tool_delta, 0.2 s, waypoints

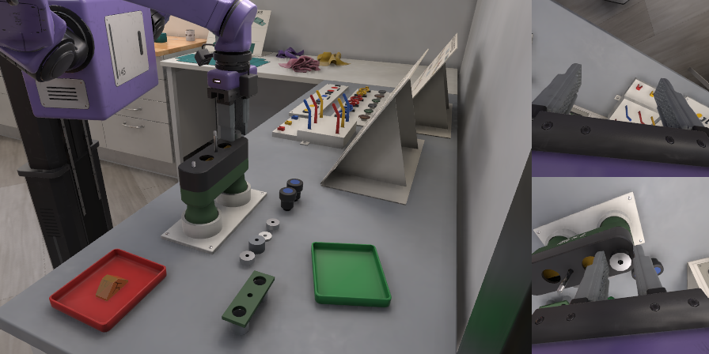R -58 262 710, 0 100 0, 53 0 85, 34. L -100 155 1023, 0 100 0, 10 0 99, 94. Base. Camera 1269, 1 46 89, 100 -2 0

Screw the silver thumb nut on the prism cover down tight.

R500500500500500422500 L500500500 B500500500
